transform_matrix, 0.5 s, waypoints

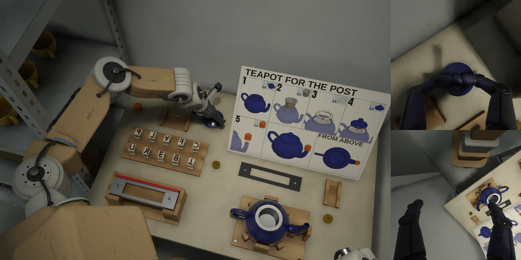R 369 -178 1126, 0 0 -100, 0 100 0, 126, tips 0 -74 146, 0 74 147. L 543 432 831, 41 7 -91, 17 -99 0, 15, tips 0 19 129, 0 -13 130. Base. Camera 146 -128 1954, 24 42 -87, 83 -56 -4
right matrix: -1.000 0.000 -0.002 0.369 0.000 1.000 -0.001 -0.178 0.002 -0.001 -1.000 1.126; gripper: 0.126; thumb: 0.000 -0.074 0.146; index: 0.000 0.074 0.147
left matrix: 0.895 0.167 0.413 0.543 0.153 -0.986 0.068 0.432 0.419 0.002 -0.908 0.831; gripper: 0.015; thumb: 0.000 0.019 0.129; index: 0.000 -0.013 0.130
base: 0.000 0.000 0.000

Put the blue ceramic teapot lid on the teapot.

right matrix: -1.000 0.000 -0.001 0.368 0.000 1.000 0.000 -0.178 0.001 0.000 -1.000 1.126
left matrix: 0.852 0.335 0.403 0.497 0.305 -0.942 0.140 0.389 0.427 0.004 -0.904 0.906; gripper: 0.001; thumb: 0.000 0.015 0.128; index: 0.000 -0.007 0.128
